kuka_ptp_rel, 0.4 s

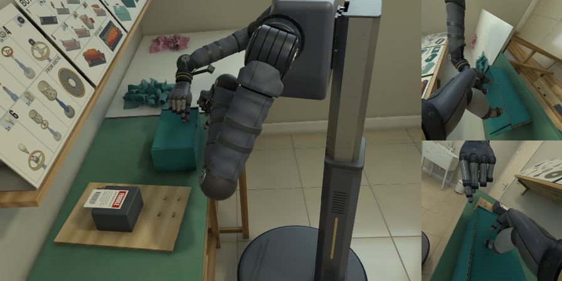R joints 42 37 -64 85 -65 58 104, 447 -45 115, -13 39 -91, -9 91 40, 9, tips 16 30 124, 15 64 126, 6 44 74, -10 41 66, -21 39 59. L joints 18 30 -66 137 3 -76 -4, 339 10 160, 45 13 -88, -31 95 -2, 39, tips 15 -9 124, 15 -84 125, 6 -44 75, -10 -40 67, -22 -39 60. Torso joints 825. Base. Camera -121 1063 881, 32 -75 -58, -94 -33 -9

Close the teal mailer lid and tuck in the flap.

R: PTP_REL {A1 1.31, A2 2.37, A3 0.79, A4 3.90, A5 -0.38, A6 -2.21, A7 4.55}
R: GRIP(45.3)
R: SET_thumb({thumb_x -0.2, thumb_y -20.4, thumb_z -1.1})
R: SET_index({index_x 0.2, index_y 20.9, index_z 0.1})
L: PTP_REL {A1 5.64, A2 -1.20, A3 4.20, A4 -4.63, A5 4.94, A6 -10.90, A7 -0.97}
L: GRIP(19.1)
L: SET_thumb({thumb_x -0.2, thumb_y -15.2, thumb_z 0.1})
L: SET_index({index_x 0.0, index_y 13.3, index_z 0.0})
